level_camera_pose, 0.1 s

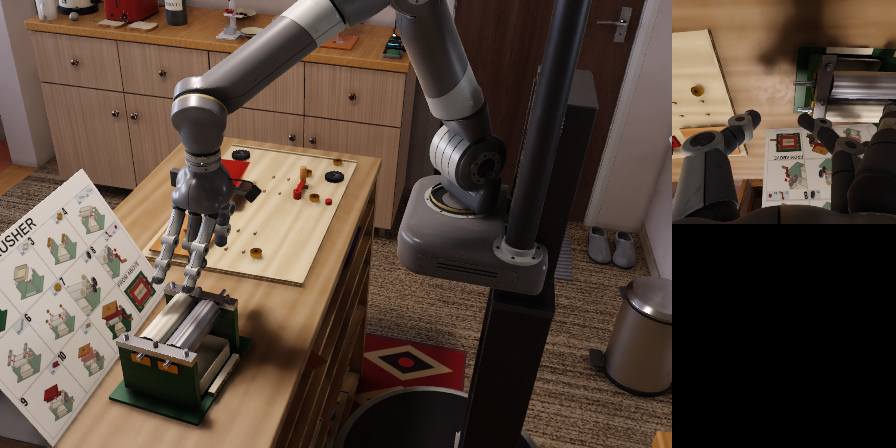R -207 701 1016, -1 100 1, -34 1 -94, 50, tips 0 -44 177, 30 125 157, 0 29 178, -30 121 161. Base. Camera 877, 2 53 85, 100 -4 0
R448675504499600501466501406050t500500500i500500500m500500500r500500500 B500500500

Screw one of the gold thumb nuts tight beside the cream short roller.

R450676510499600501466501406039t500510499m500499500r500504497
